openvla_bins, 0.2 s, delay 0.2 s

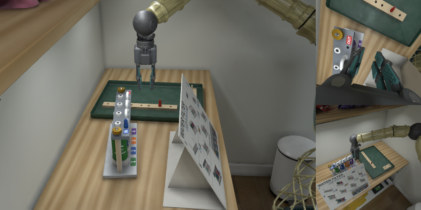R -46 -84 1267, -1 88 47, 100 0 2, 32. Base. Camera 1557, 0 -88 -48

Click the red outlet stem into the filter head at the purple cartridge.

137 120 163 127 130 128 72 128 128 128
